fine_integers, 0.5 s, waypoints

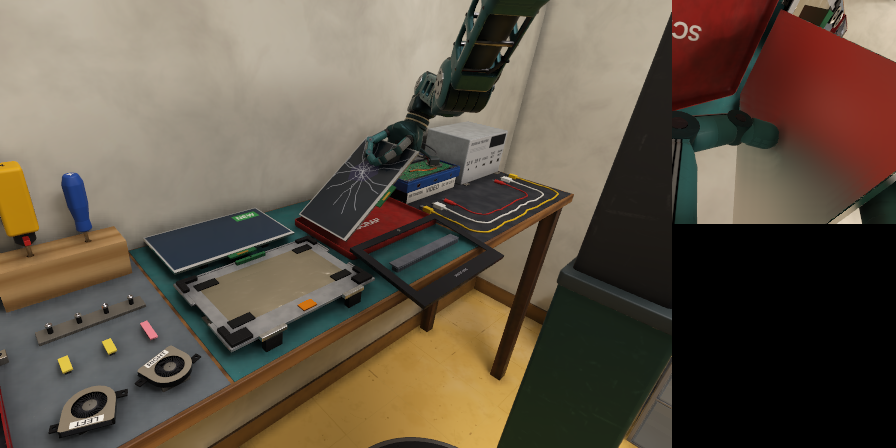R 436 -154 977, 0 91 -42, 0 42 91, 0, tips 0 -14 132, 5 3 139, -5 3 139. Base. Camera -158 534 1269, 64 -62 -45, -67 -74 6
43639,-15356,97699,53,26442,16918,13,0,-1377,13195,496,287,13861,-485,280,13878,0,0,0

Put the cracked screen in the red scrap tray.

43488,-15135,95599,60,26435,16940,2382,0,155,12063,-2603,-1513,9860,2609,-1516,9845,-1,0,0
